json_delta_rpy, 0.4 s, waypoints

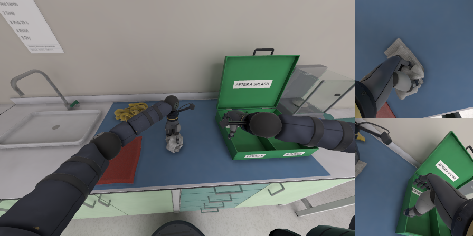R 480 -277 1070, 21 -3 -98, 97 -13 21, 80, tips 15 -1 124, 21 94 125, 3 95 125, -13 95 122, -28 96 107. L 519 -48 941, -72 -7 -70, -69 -6 72, 13, tips 15 -35 123, 21 -63 125, 4 -64 125, -12 -63 122, -27 -64 109. Base. Head -6 43. Camera 133 -8 1478, 73 -7 -68, -10 -100 0

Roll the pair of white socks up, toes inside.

{"right": {"position": {"x": -0.1, "y": 0.0, "z": 0.0}, "rotation": {"roll": 0.1, "pitch": -0.1, "yaw": -0.1}, "thumb": {"thumb_x": -0.4, "thumb_y": -0.2, "thumb_z": 0.0}, "index": {"index_x": 0.0, "index_y": 0.2, "index_z": 0.0}, "middle": {"middle_x": 0.0, "middle_y": 0.2, "middle_z": 0.0}, "ring": {"ring_x": 0.0, "ring_y": 0.2, "ring_z": 0.0}, "little": {"little_x": 0.1, "little_y": 0.1, "little_z": 0.3}}, "left": {"position": {"x": 11.7, "y": 1.9, "z": 2.2}, "rotation": {"roll": 2.1, "pitch": -18.1, "yaw": 0.1}, "grip": 0.37, "thumb": {"thumb_x": 0.3, "thumb_y": 15.3, "thumb_z": 0.7}, "index": {"index_x": 0.3, "index_y": -9.3, "index_z": 0.2}, "middle": {"middle_x": 0.0, "middle_y": -6.8, "middle_z": 0.1}, "ring": {"ring_x": 0.0, "ring_y": -9.5, "ring_z": -0.4}, "little": {"little_x": 0.0, "little_y": -10.1, "little_z": 0.0}}}
